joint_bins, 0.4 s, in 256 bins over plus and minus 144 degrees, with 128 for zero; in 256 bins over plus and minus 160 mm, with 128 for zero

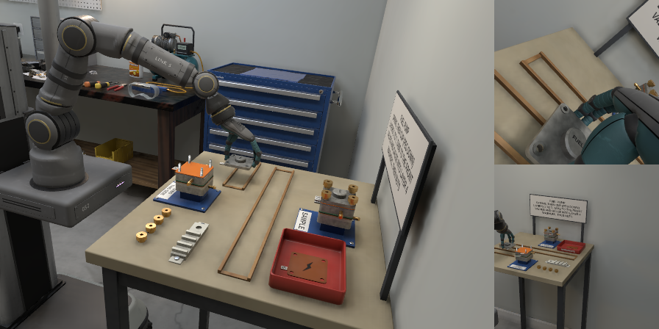R joints -5 16 11 97 -22 32 29, 558 115 58, 0 0 -100, 100 1 0, 66, tips 13 0 105, 18 78 106, 3 79 105. Torso joints 424. Base. Camera 788 -735 420, -22 89 -39, 96 28 9

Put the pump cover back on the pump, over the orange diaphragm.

137 119 127 133 141 130 111 161 128 128 128 128 128 128 128 128 128 128 128 128 128
